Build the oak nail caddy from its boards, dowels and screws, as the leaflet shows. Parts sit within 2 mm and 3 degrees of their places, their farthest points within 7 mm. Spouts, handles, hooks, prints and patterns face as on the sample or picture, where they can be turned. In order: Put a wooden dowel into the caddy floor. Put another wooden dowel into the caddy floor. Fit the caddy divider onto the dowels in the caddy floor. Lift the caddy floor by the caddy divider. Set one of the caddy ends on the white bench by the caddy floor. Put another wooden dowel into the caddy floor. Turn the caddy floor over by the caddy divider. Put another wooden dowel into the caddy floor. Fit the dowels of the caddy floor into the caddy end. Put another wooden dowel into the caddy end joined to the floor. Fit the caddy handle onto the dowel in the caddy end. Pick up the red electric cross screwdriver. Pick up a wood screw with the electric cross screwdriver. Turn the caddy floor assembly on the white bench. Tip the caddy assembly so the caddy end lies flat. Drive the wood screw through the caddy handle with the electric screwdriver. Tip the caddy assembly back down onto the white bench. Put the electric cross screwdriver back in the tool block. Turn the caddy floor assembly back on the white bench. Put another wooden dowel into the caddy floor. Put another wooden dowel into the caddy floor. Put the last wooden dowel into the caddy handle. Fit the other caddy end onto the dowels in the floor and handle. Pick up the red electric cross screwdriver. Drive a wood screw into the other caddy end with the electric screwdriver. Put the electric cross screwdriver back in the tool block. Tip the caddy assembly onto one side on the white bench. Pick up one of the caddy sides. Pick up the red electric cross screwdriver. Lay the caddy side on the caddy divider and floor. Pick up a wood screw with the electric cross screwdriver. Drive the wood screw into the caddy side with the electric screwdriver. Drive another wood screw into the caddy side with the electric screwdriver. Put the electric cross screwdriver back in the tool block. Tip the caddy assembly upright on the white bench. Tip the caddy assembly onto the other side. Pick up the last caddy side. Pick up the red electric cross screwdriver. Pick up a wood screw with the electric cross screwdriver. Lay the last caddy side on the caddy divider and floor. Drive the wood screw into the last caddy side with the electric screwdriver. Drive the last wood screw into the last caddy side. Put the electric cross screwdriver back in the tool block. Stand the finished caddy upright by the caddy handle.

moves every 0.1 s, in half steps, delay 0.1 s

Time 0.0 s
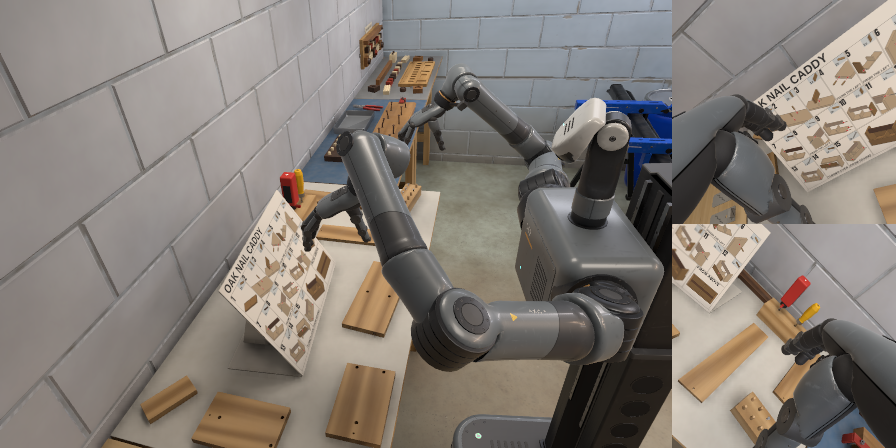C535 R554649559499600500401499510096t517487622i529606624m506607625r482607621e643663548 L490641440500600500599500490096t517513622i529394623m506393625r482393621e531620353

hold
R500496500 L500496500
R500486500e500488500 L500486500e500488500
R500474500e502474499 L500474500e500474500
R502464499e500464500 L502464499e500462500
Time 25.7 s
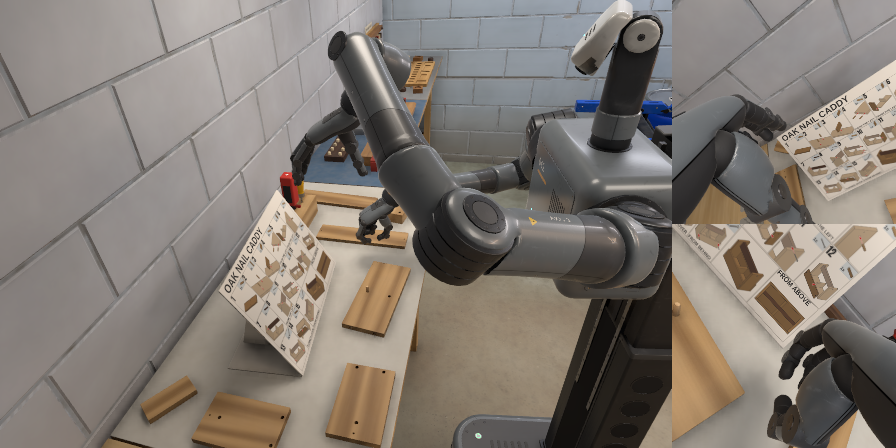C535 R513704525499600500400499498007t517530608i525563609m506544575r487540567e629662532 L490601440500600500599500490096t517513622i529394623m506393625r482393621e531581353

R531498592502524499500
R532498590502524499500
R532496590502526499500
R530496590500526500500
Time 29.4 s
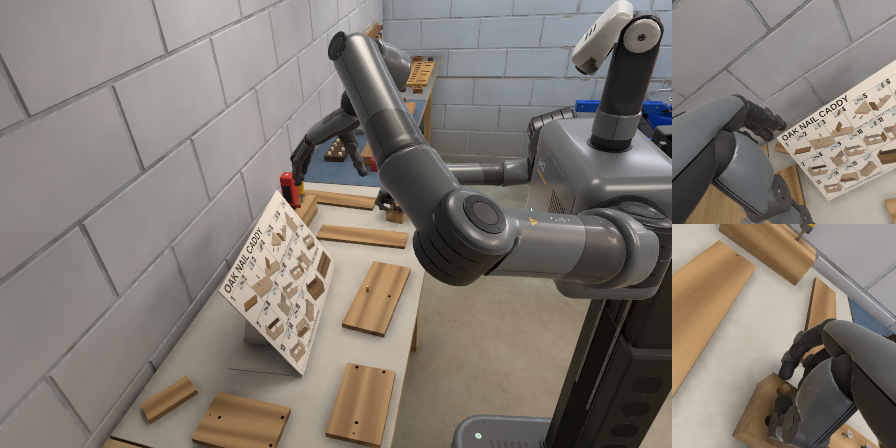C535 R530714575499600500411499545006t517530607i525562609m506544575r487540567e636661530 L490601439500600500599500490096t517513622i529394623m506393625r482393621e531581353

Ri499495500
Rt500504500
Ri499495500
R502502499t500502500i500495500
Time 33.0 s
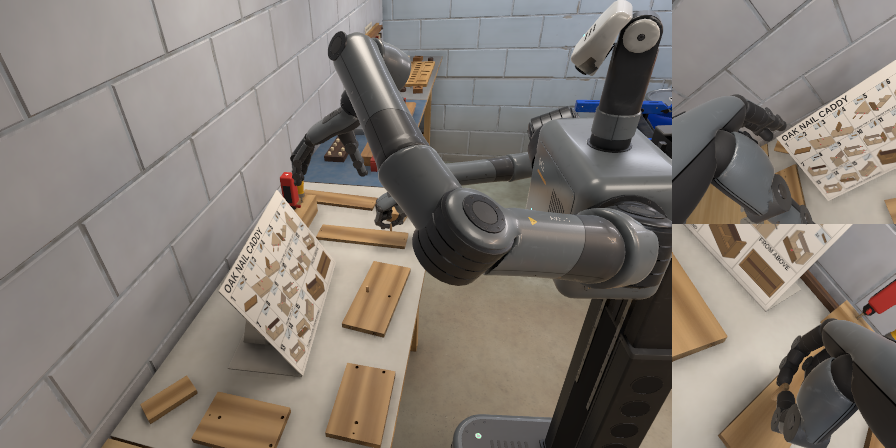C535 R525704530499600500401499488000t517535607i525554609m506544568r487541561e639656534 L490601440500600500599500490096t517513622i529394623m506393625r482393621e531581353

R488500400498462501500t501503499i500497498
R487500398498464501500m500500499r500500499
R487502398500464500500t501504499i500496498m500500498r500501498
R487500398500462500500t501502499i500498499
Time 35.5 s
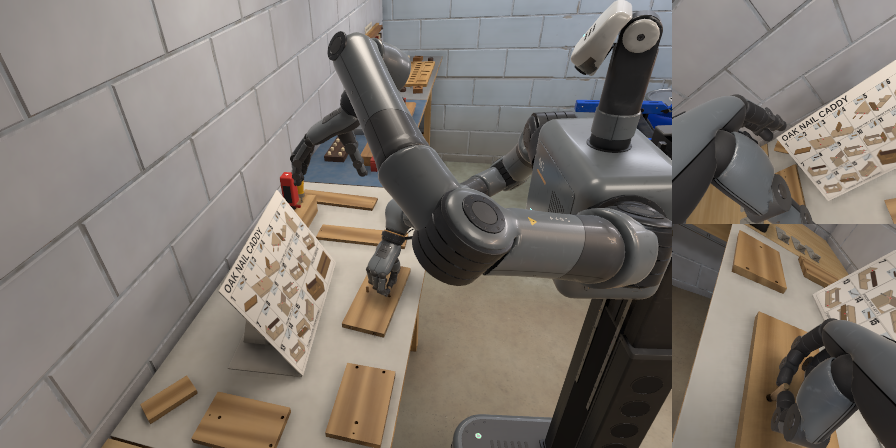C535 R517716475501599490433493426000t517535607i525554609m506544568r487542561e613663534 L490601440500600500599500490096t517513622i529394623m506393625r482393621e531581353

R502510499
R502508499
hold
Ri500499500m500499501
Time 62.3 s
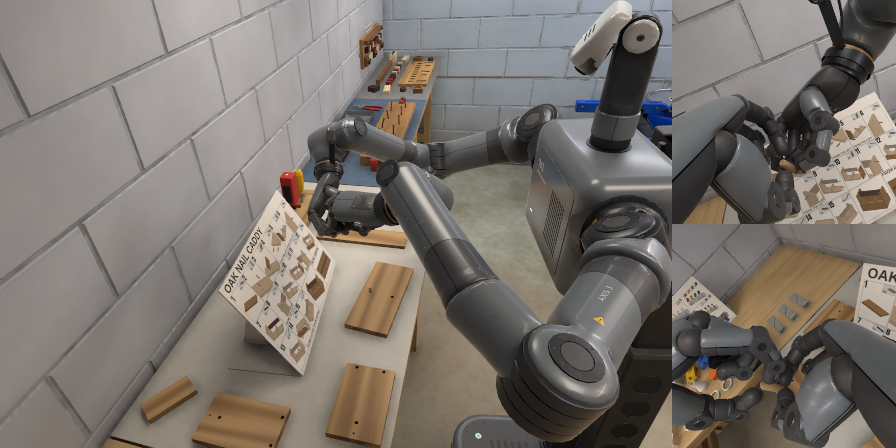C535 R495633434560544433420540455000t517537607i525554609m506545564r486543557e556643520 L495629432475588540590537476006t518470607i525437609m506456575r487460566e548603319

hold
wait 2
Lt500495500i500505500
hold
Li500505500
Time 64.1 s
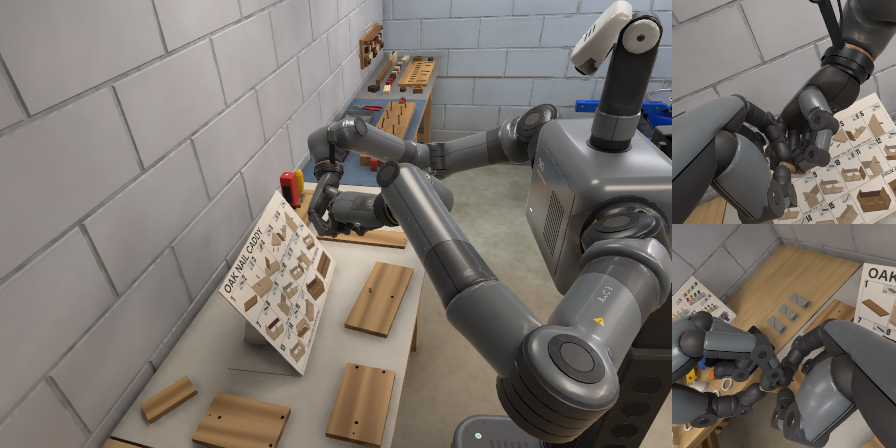C535 R495633434560545433420540455000t517537607i525554609m506545564r486543557e556643520 L495629432475588541590537476000t517464607i525446609m506456570r487460561e548603319

Lt501499500i500502499r500499499
hold
Lm500500501r500499501
hold
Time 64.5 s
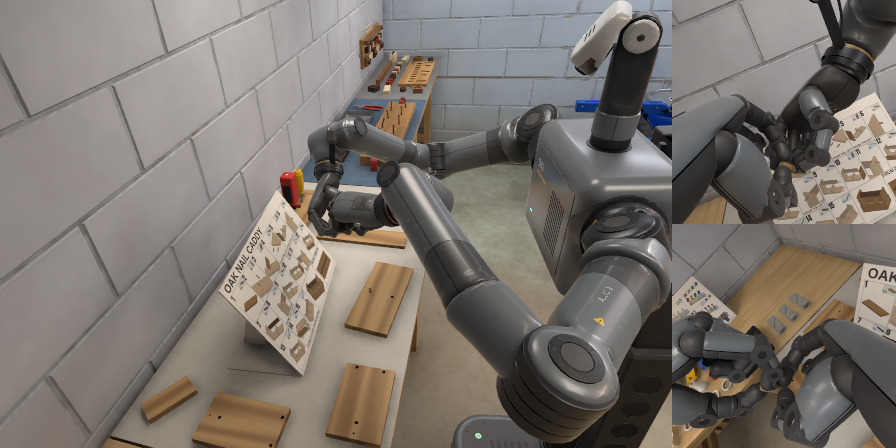C535 R495633434560544433420540455000t517537607i525554609m506545564r486543557e556643520 L495629432475588541590537476000t517465607i525445609m506456567r487459560e548603319

hold
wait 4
Rt501502499i500497498
Rt500499500i500499500
Ri500501500
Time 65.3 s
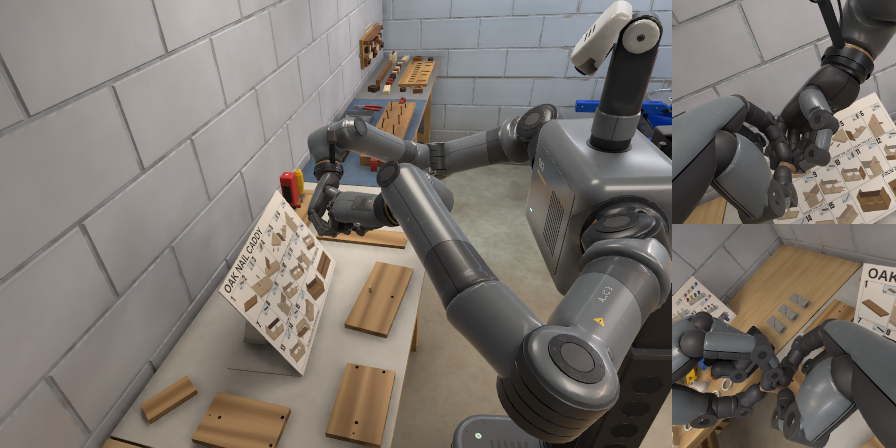C535 R495633434560545433420540455000t517536607i525554609m506545564r486543557e556643520 L495629432475588541590537476000t517465607i525445609m506456568r487458560e548603319

Rt500498500i500502500
Rt500498500i500503500
Rt500496500i500505500m500500502r500499501
Rt500491500i501510500m500499505r500499505
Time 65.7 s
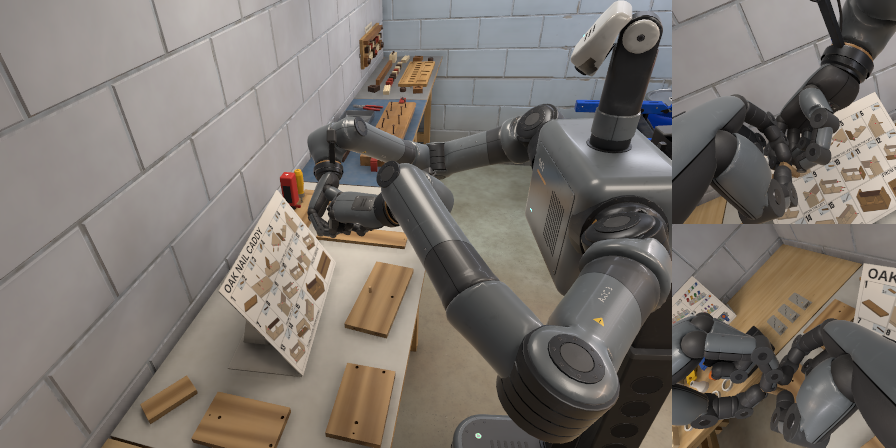C535 R495633434560544433420540455001t517534608i525558609m506545564r486543558e556643520 L495629432475588541590537476000t518465607i525446609m506456568r487458560e548603319

Rm500500506 Lt500498500i500502499r500501501
Rt500495500m500500506r500499506
Rm500500506r500499505
Rr500499504
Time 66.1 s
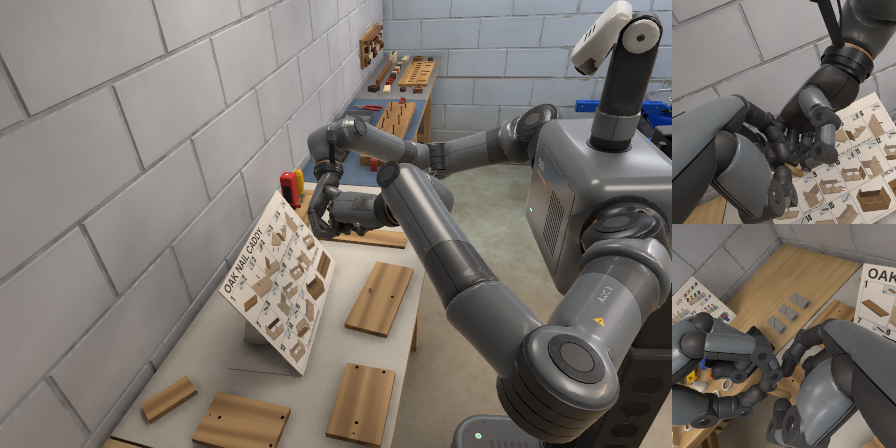C535 R495633434560545433420540455012t517527607i526566609m506544572r487541564e556643520 L495629432475588541590537476000t517464608i525446609m506456568r487459561e548603319

Rm500500503
Lt501497499
Rm500500501
hold
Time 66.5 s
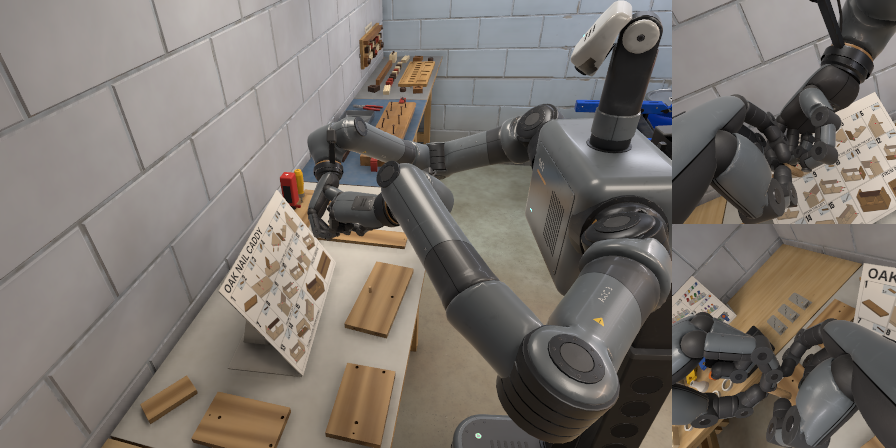C535 R495633434560544433420540455012t517527607i526566609m506544575r487541566e556643520 L495629432475588541590537476000t517464608i525446609m506456568r487459561e548603319

hold
hold
hold
R499506503 L500498500
R497514506 L502494499
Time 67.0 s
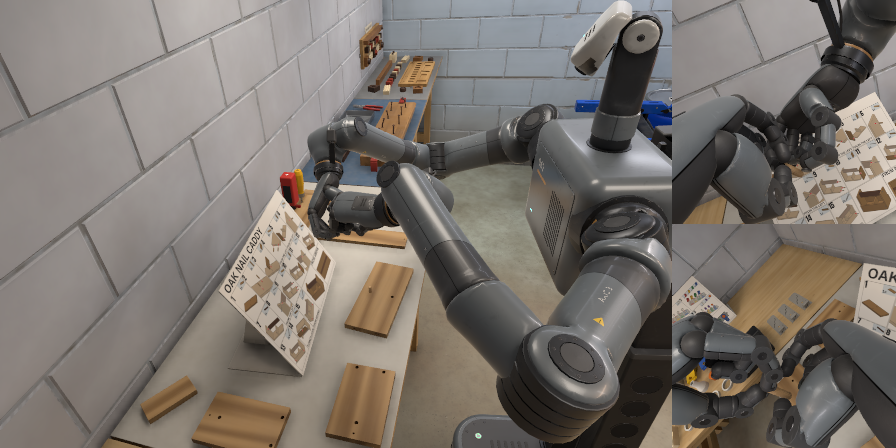C535 R495633434560545433420540455012t517527607i526566609m506544575r487541566e556643520 L495629432475588541590537476000t518464608i525446609m506456568r487459561e548603319

R494524510 L503488496
R492532515 L505484493
R491534516 L506482490
R491532516 L507482492
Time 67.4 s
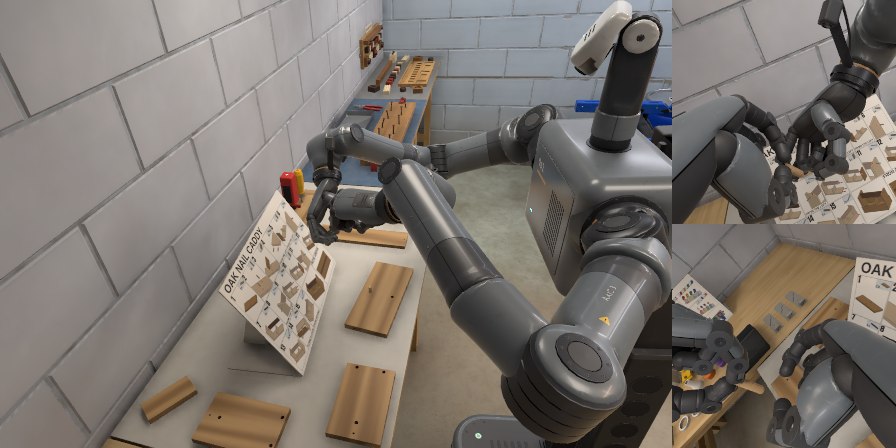C535 R493639437560544433420540455012t517527607i526566609m506544575r487541566e558645521 L496626430475588541590537476000t518464608i525446609m506456568r487459561e550602318

R495526512 L503484494
R497518506 L503490496
R497510504
L502498499
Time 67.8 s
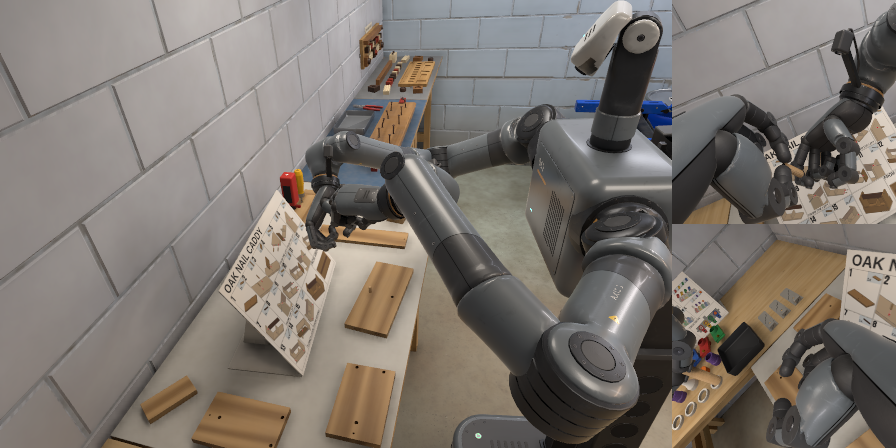C535 R492643439560544433420540455012t517527607i526566609m506544575r487541566e559646521 L496624429475588541590537476000t518464608i525446609m506456568r487459561e551600317

hold
hold
hold
R502500508501498502500 L503510505497502499500
R506504520506498506500 L507522512496504500500
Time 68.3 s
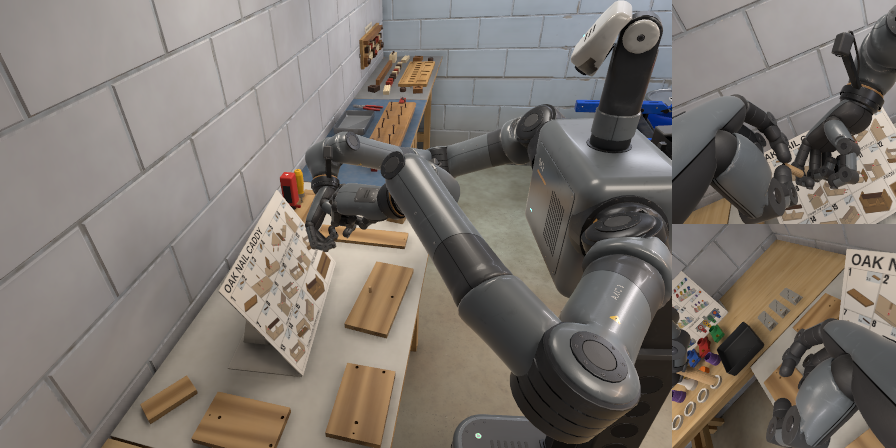C535 R492644439560545433420540455012t517527607i526566609m506544575r487541566e559646521 L496624429475588540590537476000t518464608i525446609m506456568r487459561e550601317

R512508539509496513500 L510540524491506500500
R517512557514494518500 L517558536488510499500
R520514571516492521500 L523572544487514500500
R523516578519492524500 L525582548485516501500
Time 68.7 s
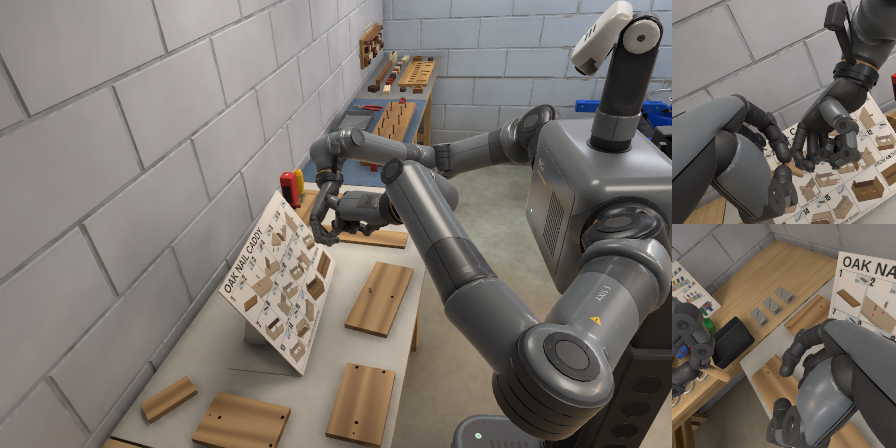C535 R495646449556556440418535456012t517527607i526566609m506544575r487541566e565646528 L499635435478591536588535468000t518464608i525446609m506456568r487459561e544606322

R527518581520492525500 L526584549484516500500
R527518581520490525500 L526586549484516500500
R525520582519490524500 L527586551485516501500
R524520580519492524500 L527586551485516501500t500498499
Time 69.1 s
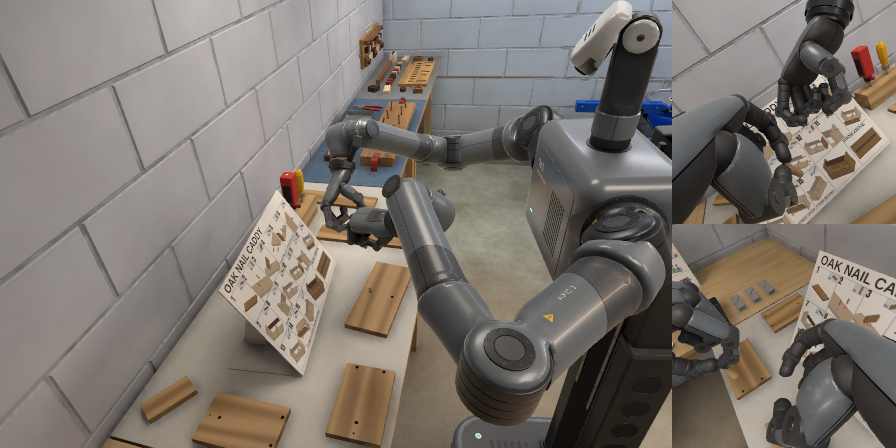C535 R499650465548573451415526455012t517527607i526566609m506544575r487541566e573644536 L504651445481594528584530455000t518464608i525446609m506456568r487459561e538612330

R526518579520492525500 L526586549484516500500i500503499
R527518581520490525500 L525586548484516500500t500497498r500499499
R527520581522490524500 L526584549484518500500i500504498m500500499
R526520579522492524500 L526584549484516500500t501496498m500499498r500499498
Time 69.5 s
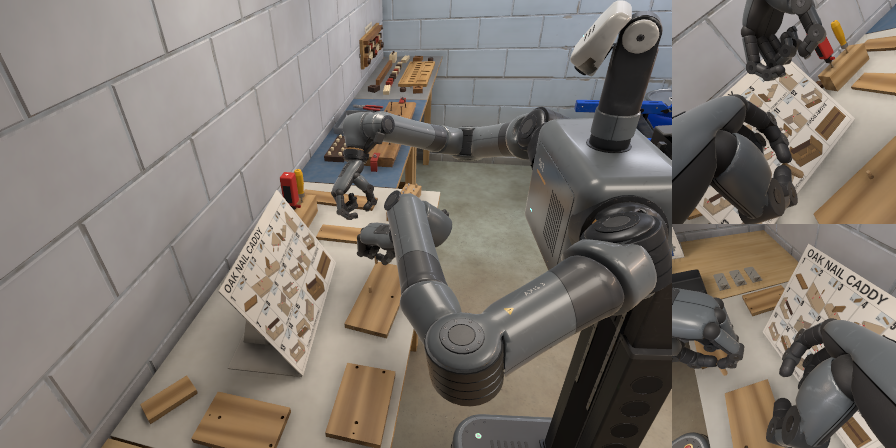C535 R504655483535587466413517453012t517527607i526566609m506544575r487541566e586642544 L510671455484597518577524441000t517464608i525446609m506456568r487459561e531621342

R528520578519492524500 L526586549485516501500t501495498r500499498
R529522580519490524500 L528586548485516501500i500505497m500500497r500499497
R527522581520490525500 L528584548484516500500m500500497
R526522579520492525500 L524580546485516501500
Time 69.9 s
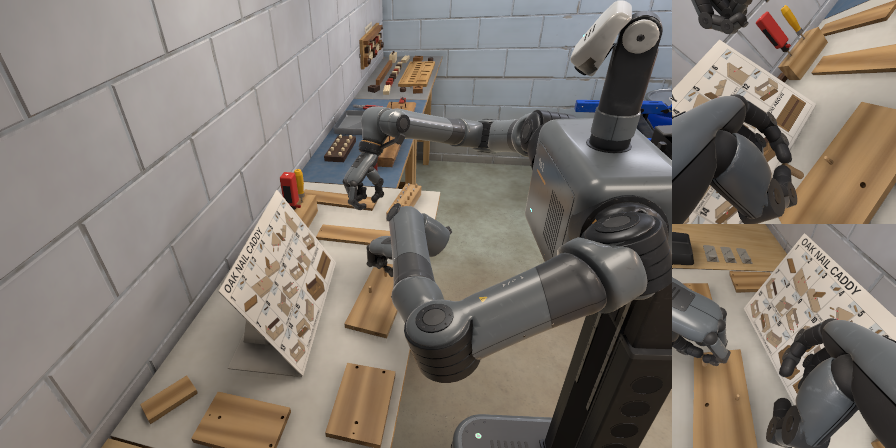C535 R510660501519596482414508449012t517527607i526566609m506544575r487541566e602640549 L516690466485599508569516430000t517464608i525446609m506455566r487458558e528629357

R526520570518494522500 L519574535489512501500
R522516558517494518500 L513566525493508499500
R515512542511494512500 L508554514
R509508525508496507500 L502542504500502500500
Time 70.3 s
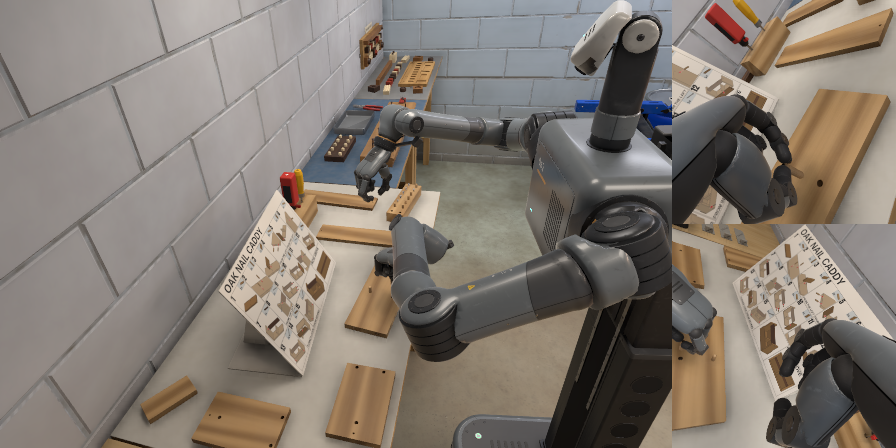C535 R515665519501600497417500445012t517527607i526566609m506544575r487541566e619641549 L520708475486599499562508422000t517464608i525446609m506455564r486457557e529636371

R503504510 L500528500i500504498
L500516500500500500500t501497499i500503499m500500501
Lm500500503r500501502
Li500503498r500501503
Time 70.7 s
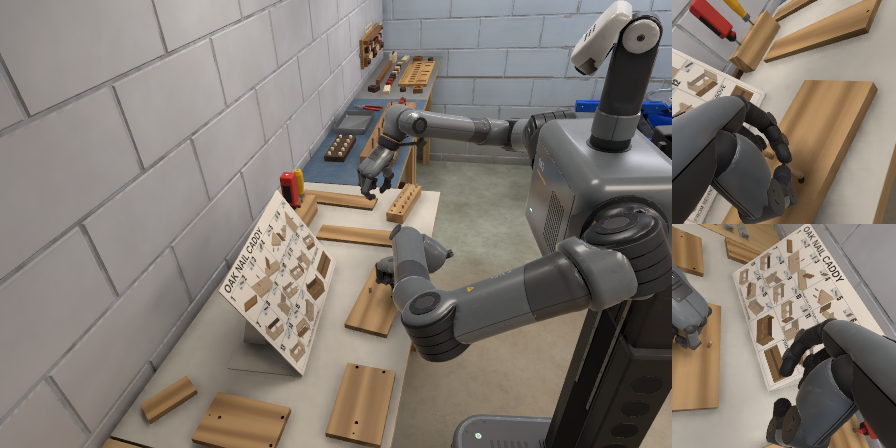C535 R516666521499600500417499444012t517527607i526566609m506544575r487541566e620641548 L520714475486599499562508422000t517464608i525446610m506455564r486457557e530638372

Lm500500503
hold
hold
L499500498
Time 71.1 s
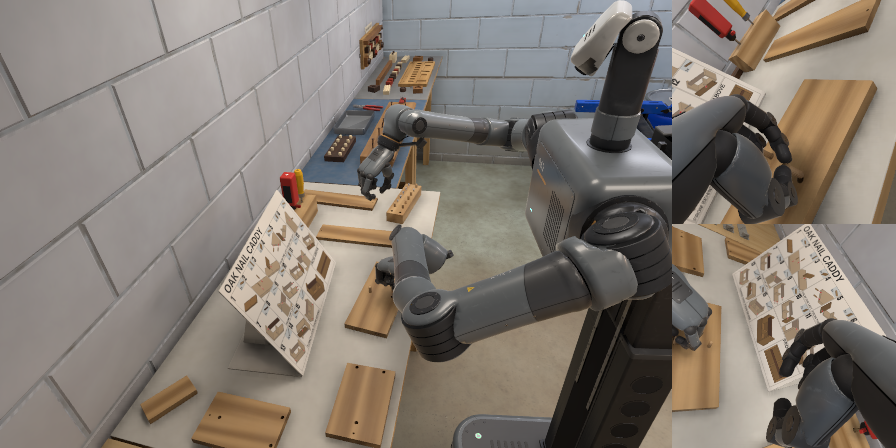C535 R516666521499600500417499444012t517527607i526566609m506544575r487541566e620641548 L520714475486599499562508422000t517464608i525446609m506456567r487458560e530638371

L499498498501500502500
L500498496505500504500
L500498496505500504500
L500498496505500504500
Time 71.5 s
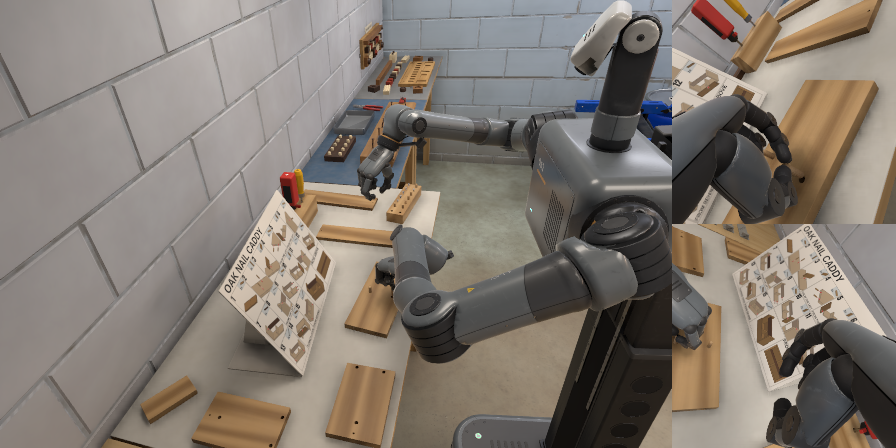C535 R516666521499600500417499444012t517527607i526566609m506544575r487541566e620641548 L520713474484599501561511422000t517464608i525446609m506456568r487458560e530638370

L500496496506500506500
L500498496505500504500
L499502498504500503500
hold
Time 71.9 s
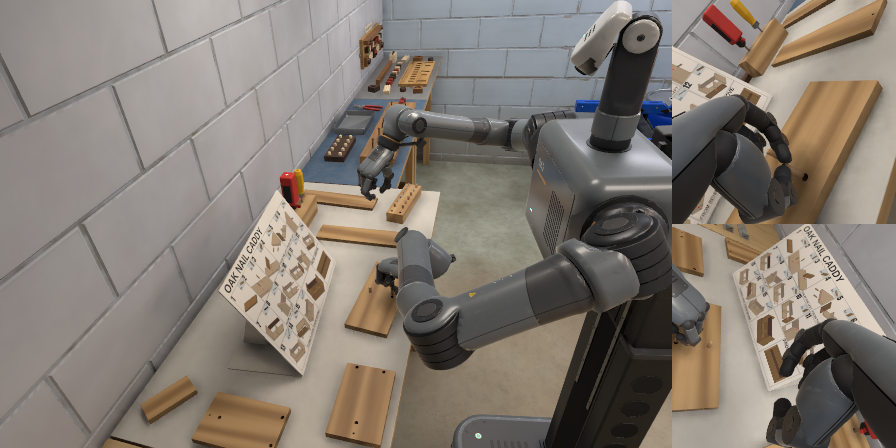C535 R516666521499600500417499444012t517527607i526566609m506544575r487541566e620641548 L520713474481598505561516422000t517464608i525446609m506456568r487458560e530639368

L500502500
hold
hold
hold
L502500499499500498500
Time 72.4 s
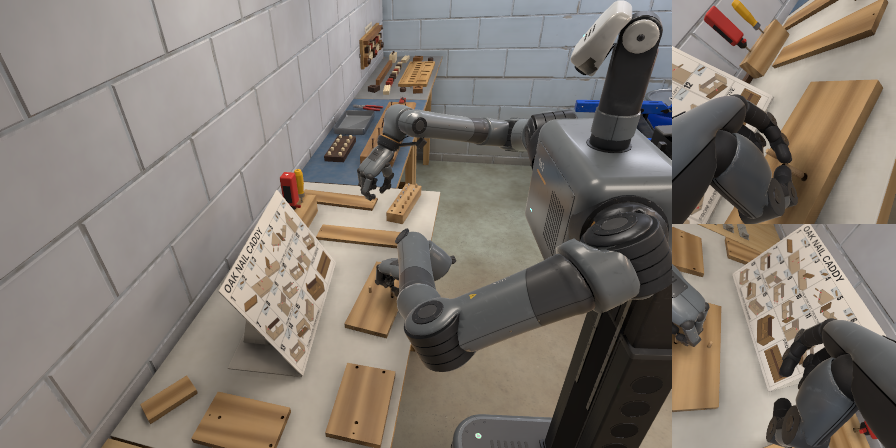C535 R516666521499600500417499444012t517527607i526566609m506544575r487541566e620641548 L520713474480598505561516422000t517464608i525446609m506456568r487458560e530640368

L500502500
L500502500496500497500
L500504500
L500504500497500499500
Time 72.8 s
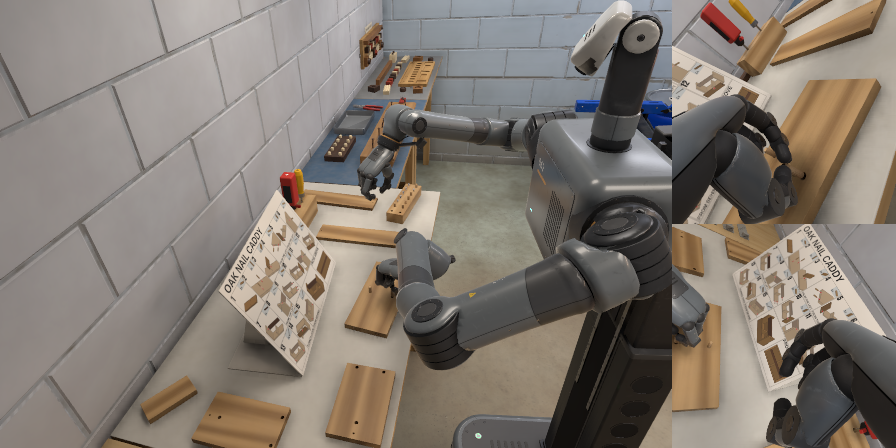C535 R516666521499600500417499444012t517527607i526566609m506544575r487541566e620641548 L520714474482598504561514422000t517464608i525446609m506456568r487458560e530639369

L500506500
L500506500
L500506500
hold
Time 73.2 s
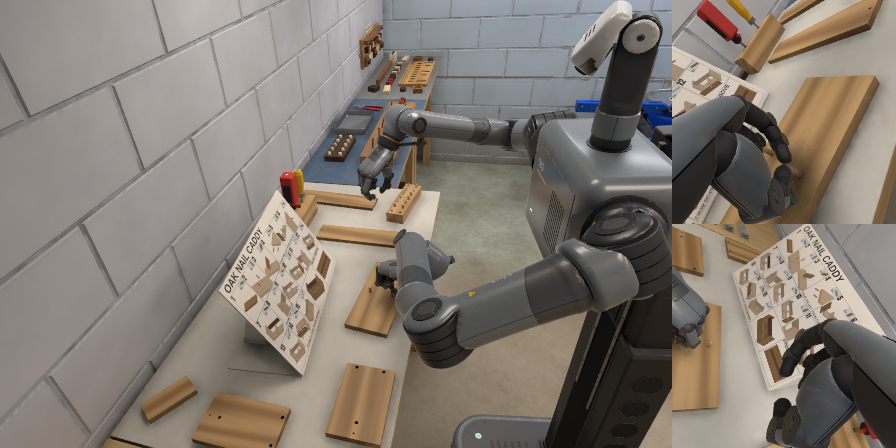C535 R516666521499600500417499444012t517527607i526566609m506544575r487541566e620641548 L520715474482598503561513422000t517464608i525446609m506456568r487458560e530639369

L502504499
hold
Lt501496498i500504498
Lm500500499
Lt501495498i500505498m500500498r500500499
Lt501496498i500504498
Lt500499499i500501499m500500501
L500504500t500501500i500499500r500500501
Lt500502500i500498500r500500501e504506498
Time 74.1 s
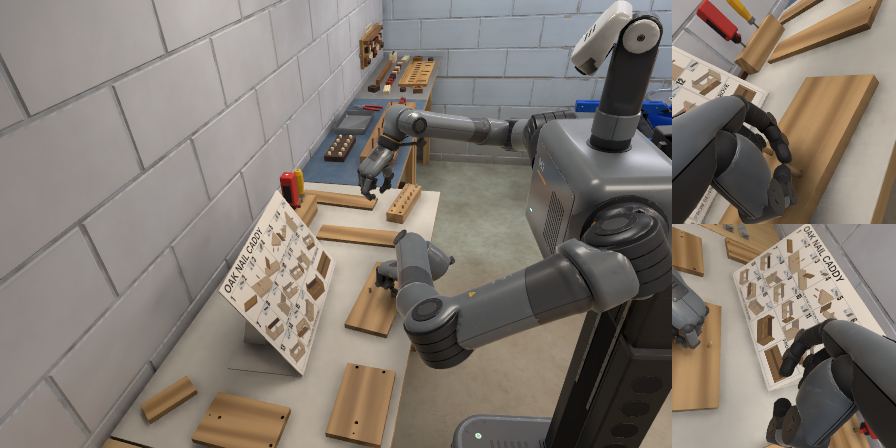C535 R516666521499600500417499444012t517527607i526566609m506544575r487541566e620641548 L520715474482598503561513422000t517464607i525446609m506456567r487458559e530640369

Lt500503500i500498500
Lt500503500i500497500
Lt500506500i501493500m500500501r500500501
Lt500504501m500501504r500501504
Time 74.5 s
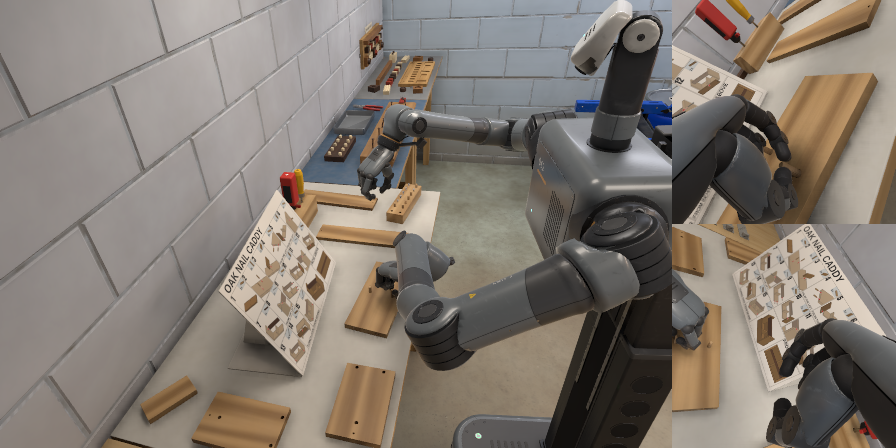C535 R516666521499600500417499444012t517527607i526566609m506544575r487541566e620641548 L520716474482598503561513422000t517466607i525444609m506455568r487458560e531640369

Lm500501505r500501505
Lm500500505
Lr500501503
Lt500500499m500500502
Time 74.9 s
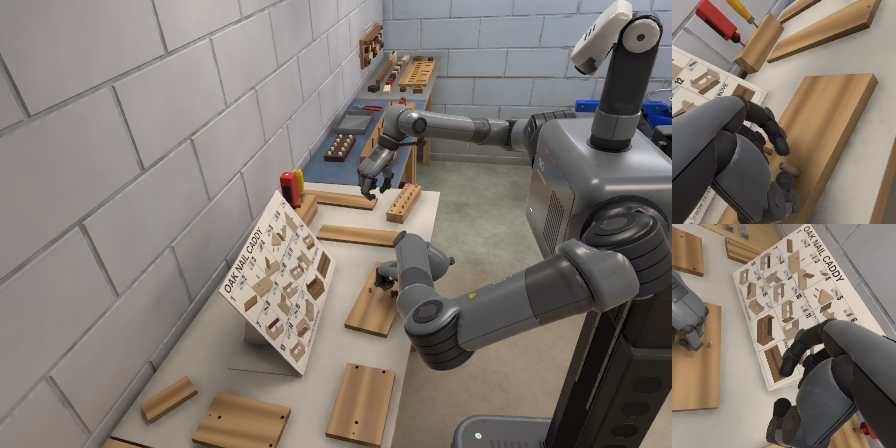C535 R516666521499600500417499444012t517527607i526566609m506544575r487541566e620641548 L520716474482598503561513422007t517470608i525437609m506456573r487459565e531640369

Lr500500501
L500492500m500500501
L500484500
L500472500499500498500
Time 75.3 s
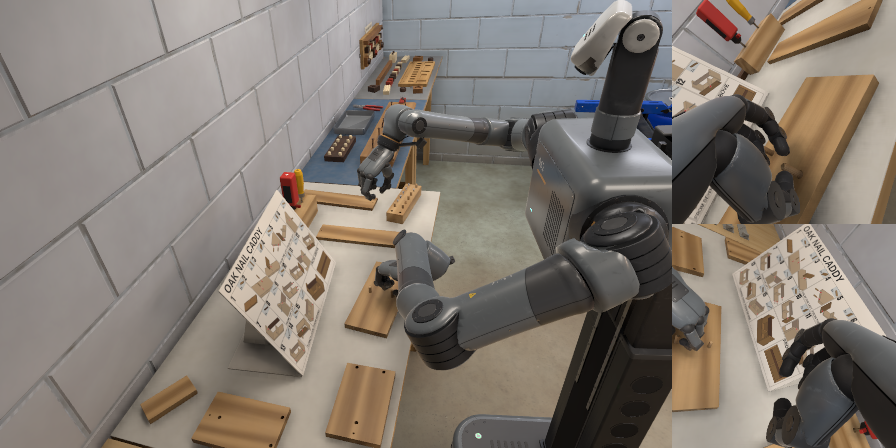C535 R516666521499600500417499444012t517527607i526566609m506544575r487541566e620641548 L520714474482598503561513422007t517470607i525437609m506456575r487460566e530639369

L498466501498500496500
L491476509499500489500
L484490520498500483500
L481504524497498481500
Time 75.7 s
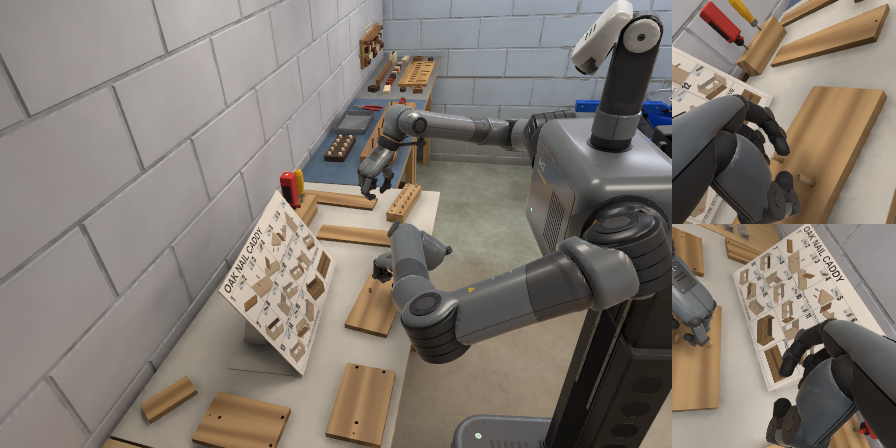C535 R516666521499600500417499444012t517527607i526566609m506544575r487541566e620641548 L518709476489599501562508422007t517470607i525437609m506456575r487460566e529636371

L483514523499498480500
L490522515500500487500
L496526505
L500528500
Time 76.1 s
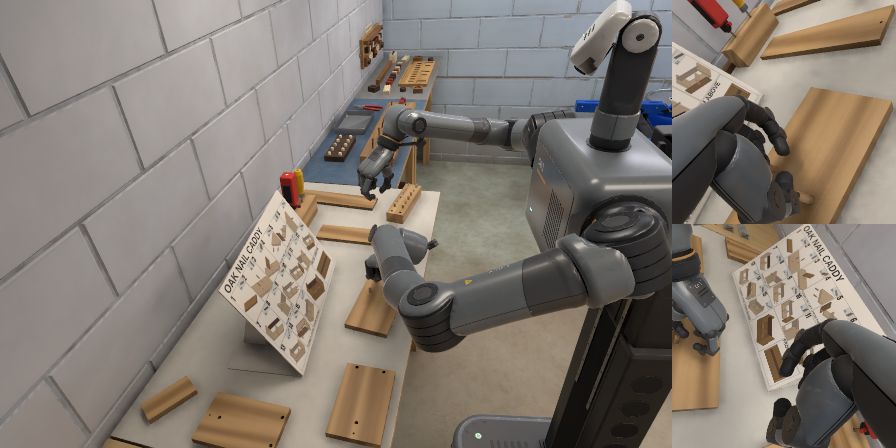C535 R515666521499600500417499444012t517527607i526566609m506544575r487541566e620641548 L516713479499600500563501422007t517470607i525437609m506456575r487460566e529636374

L500526500
L500528500500500500500t500500501
L499532498
L498532496t501500502e510522502
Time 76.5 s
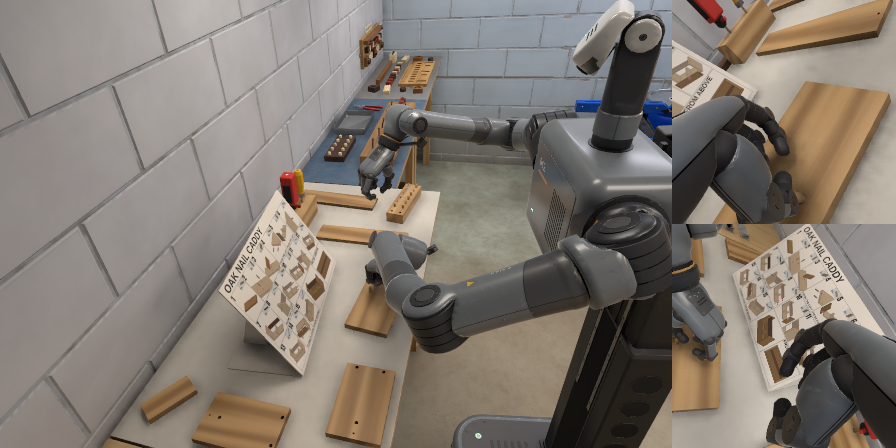C535 R516665521499600500417499444012t517527607i526566609m506544575r487541566e620641548 L516717480499600501563501422007t516470606i525437609m506456575r487460566e530638376

L498534496t502500502
L498536496t502500503
Lt503501504
L496536497
Lt504501505
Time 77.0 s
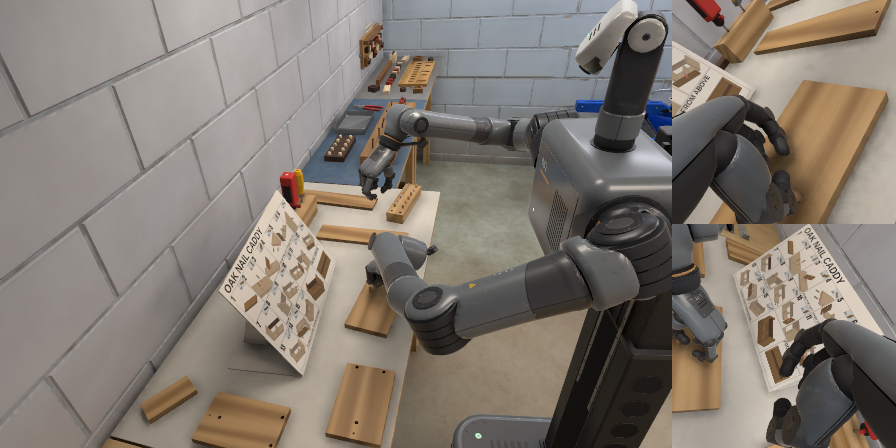C535 R516665520499600500417499444012t517527607i526566609m506544575r487541566e620641548 L517717479500600500563500422006t516469605i525437609m506456575r487460566e530639376

hold
Lt504502506
Lt504502506
L498532496t505502506
L498526496
L498508496t505502505
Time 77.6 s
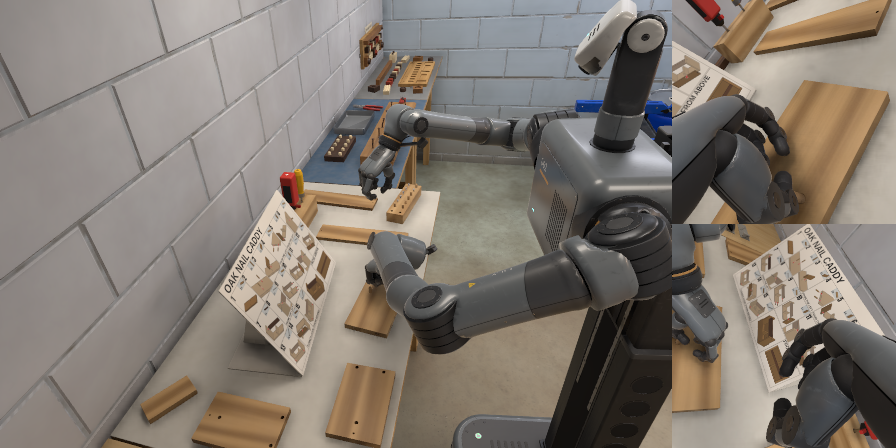C535 R516665520499600500417499444012t517527607i526566609m506544575r487541566e620641548 L516717479500600500562500422007t516470607i525437609m506456575r487460566e530639376

L501490497
L502468499
L502450499t500501500
L504456498t497499497
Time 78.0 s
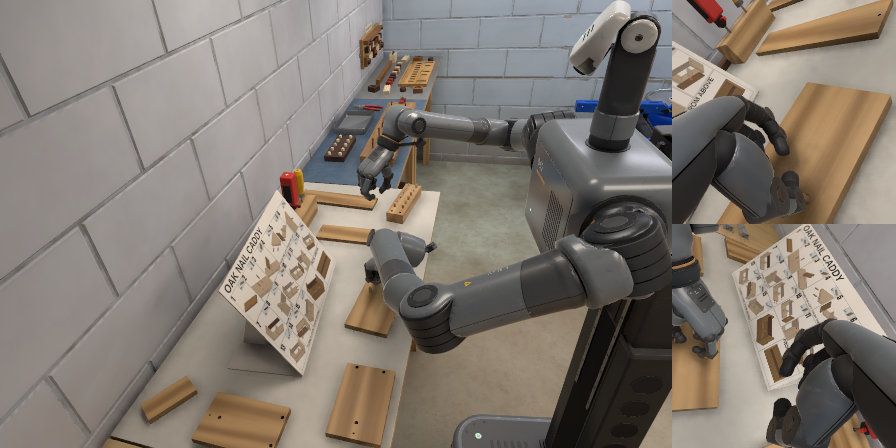C535 R515666521500600500417500444012t517527607i526566609m506544575r487541566e620641548 L516714479500600500563500422008t521471612i525437609m506456575r487460566e529637375

L502472499t496499496
L500488500t497499497
hold
hold
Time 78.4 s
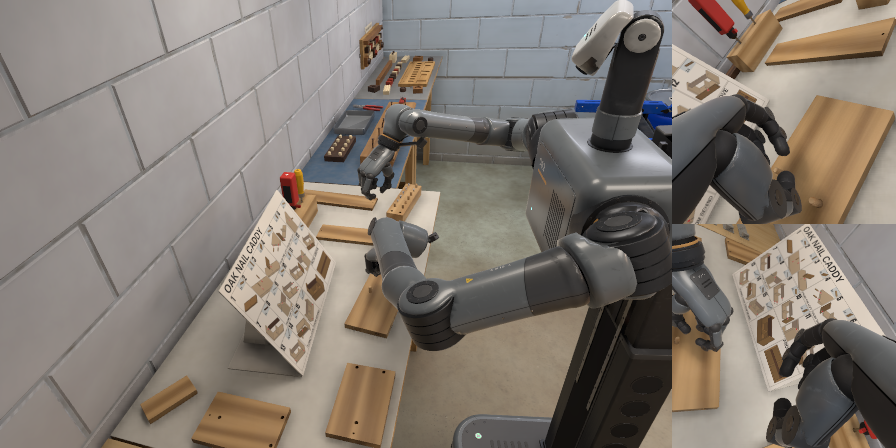C535 R516665521499600500417499444012t517527607i526566609m506544575r487541566e620641548 L516707479499600500563501422007t518470608i525437609m506456575r487460566e528634374

hold
B500500499
R500500500 B504500493
B510500480
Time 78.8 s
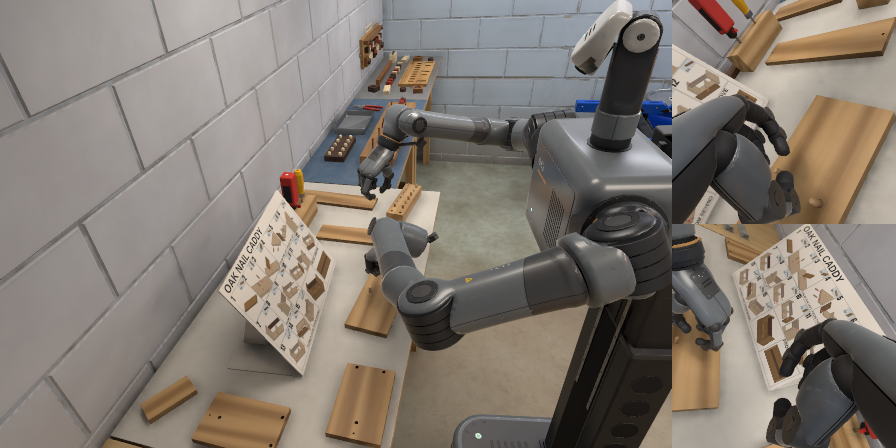C535 R516666521499600500417499444012t517527607i526566609m506544575r487541566e620641549 L516707479499600500563501422007t517470608i525437609m506456575r487460566e527634374

B518499463
R496504505 B524499449
R499504505 L499502505 B530498440
R501502504498502501500 B533498435
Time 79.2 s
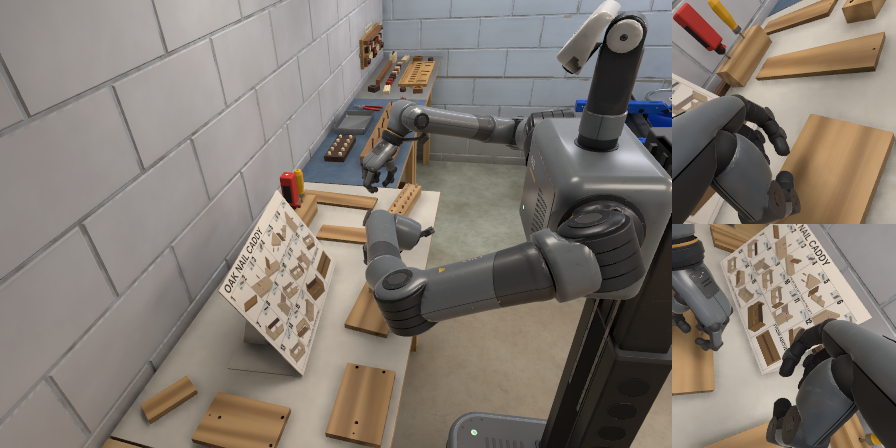C535 R520666535499600500411500454012t517527607i526566609m506544575r487541566e628641550 L515707493499600501553501415007t517470608i525437609m506456575r487460566e511634390

B536498430
R503500500500500500500 B536498430
B535498430
B532498435
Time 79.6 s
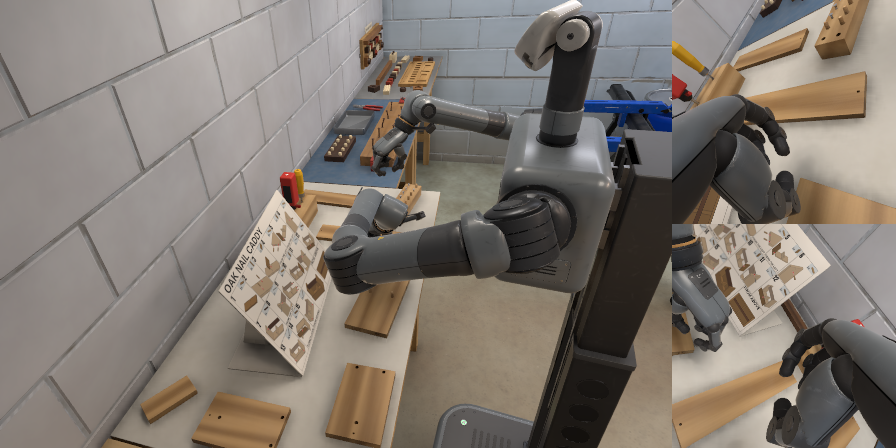C535 R530666558499600500403499475012t517527607i526566609m506544575r487541566e639641549 L517707518499600501534501406007t517470608i525437609m506456575r487460566e491634419

L502500501 B529498443
R501498498 B524499455
R500498497 B517499468
L499498494 B509499482
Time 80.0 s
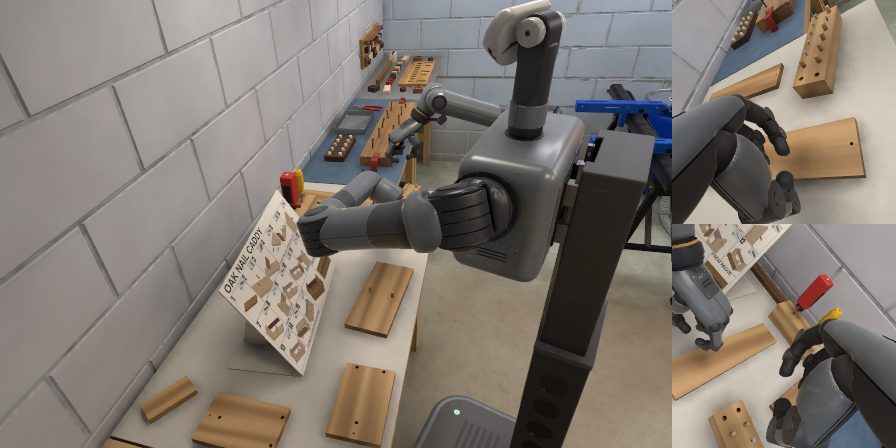C535 R541666574499600500400499491012t517527607i526566609m506544575r487541566e647641547 L522707537499600500518501402007t517470608i525437609m506456575r487460566e481634440

R499498494
hold
hold
hold
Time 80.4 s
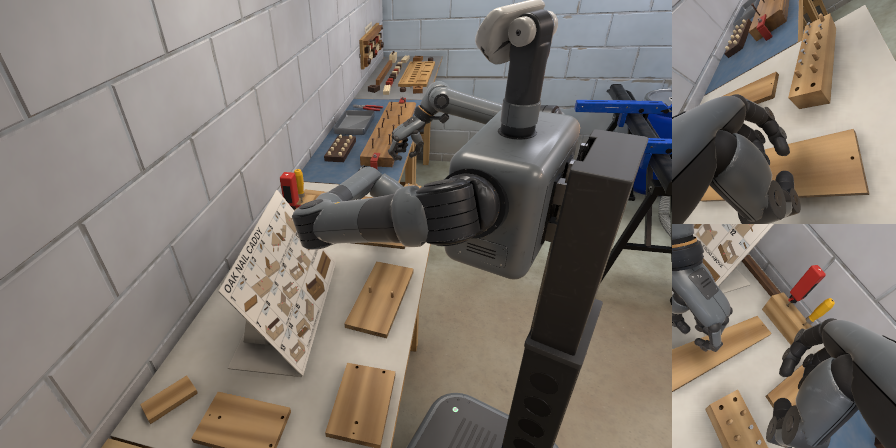C535 R543666575499600500400499493012t517527607i526566609m506544575r487541566e647641547 L523707539499600501516501401007t517470608i525437609m506456575r487460566e480634441

hold
hold
hold
hold
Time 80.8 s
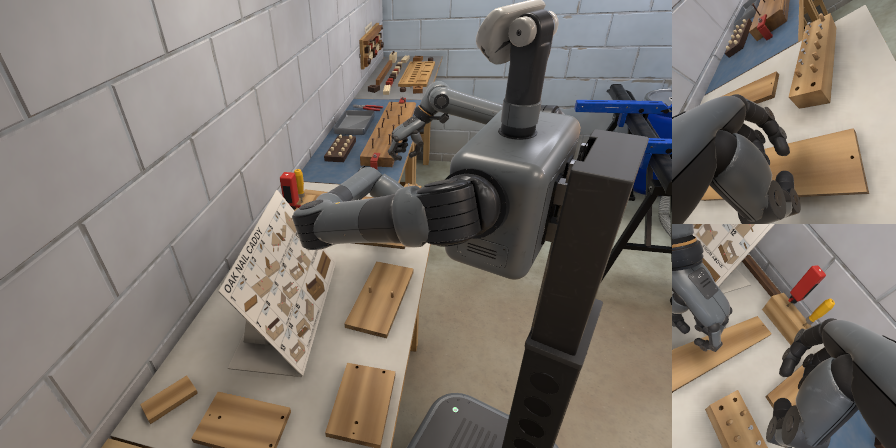C535 R543666576499600500400499493012t517527607i526566609m506544575r487541566e647641547 L523707539499600501516501401007t517470608i525437609m506456575r487460566e480634441

Li500498500 B500500500
Lt499509508i501486506m500497509r500500504
Lt498532515i503466508m500479531r500494523
Lt499555507i505449503m500442539r498462546
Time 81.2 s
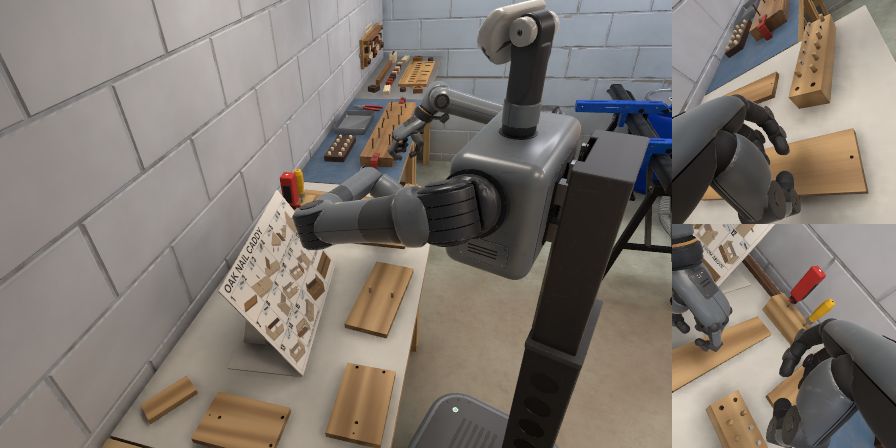C535 R543666576499600500400499493012t517527607i526566609m506544575r487541566e647641547 L523707539499600501516501401016t517475612i526429613m506455580r487460569e480634441

Lt501553493i505449491m500420522r494425538
Lt502537485i504465488m500437504r493422516
Lt501521487m500468493
Lm500487494
